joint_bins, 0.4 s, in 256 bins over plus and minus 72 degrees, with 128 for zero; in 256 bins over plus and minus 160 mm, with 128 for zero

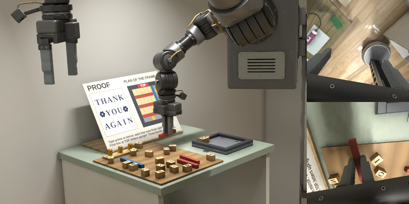R joints 79 57 -115 95 -56 -10 -119, 451 -444 76, 1 -1 -100, -92 40 -1, 13. L joints -27 135 24 104 -68 34 131, 461 470 456, 0 0 -100, 0 -100 0, 110. Torso joints 907. Camera -31 1496 621, 26 -94 -21, -97 -26 -4

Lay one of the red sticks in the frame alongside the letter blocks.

123 153 127 149 133 117 128 0 128 128 128 128 128 128 128 255 128
